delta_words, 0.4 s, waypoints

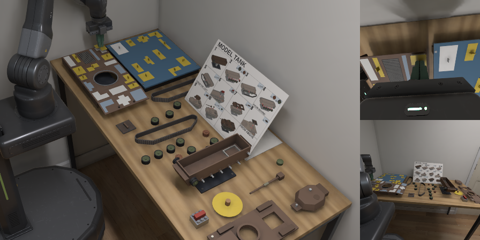R -302 1213 1808, 0 100 0, 84 0 55, 1. Base. Camera 2102, 4 68 73, 100 -5 0

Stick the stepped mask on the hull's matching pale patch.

R right 1 down 5 near 1 close 1 B500500500
